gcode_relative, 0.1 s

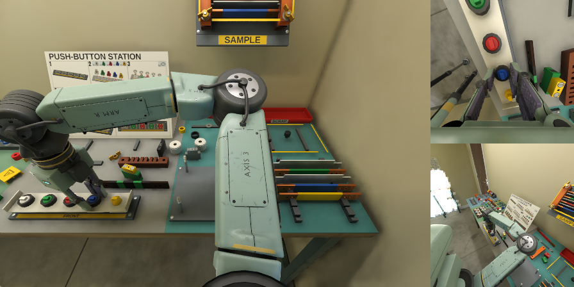R 350 417 55, 0 0 -100, 100 9 0, 30. Base. Camera 232 31 484, 67 27 -69, 38 -93 0

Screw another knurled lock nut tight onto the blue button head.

G91 G1 X0.4 Y-0.5 Z0.3 A0.1 B0.0 C-11.6 S20.2
